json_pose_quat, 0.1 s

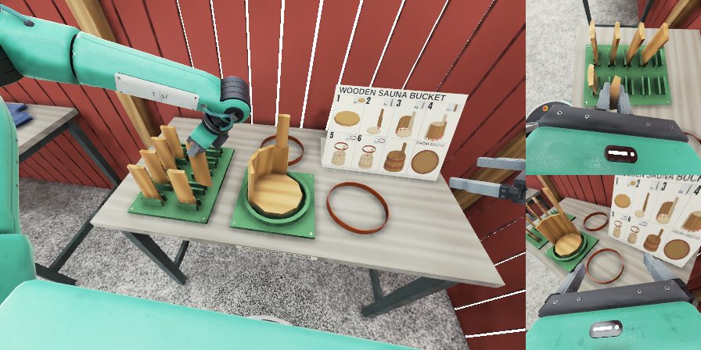R 495 -387 1065, 64 55 -54, 64 -77 -1, 110. L 531 264 1014, 5 63 -77, 99 -16 -6, 13. Base. Camera 130 11 1389, 66 10 -74, 15 -99 0
{"right": {"position": [0.495, -0.387, 1.065], "rotation": [0.169, -0.825, -0.296, -0.451], "gripper": 0.110}, "left": {"position": [0.531, 0.264, 1.014], "rotation": [0.241, -0.724, -0.602, -0.237], "gripper": 0.013}, "base": [0.000, 0.000, 0.000]}

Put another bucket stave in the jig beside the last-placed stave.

{"right": {"position": [0.495, -0.388, 1.065]}, "left": {"position": [0.518, 0.213, 1.019], "rotation": [0.224, -0.762, -0.553, -0.252], "gripper": 0.000}}
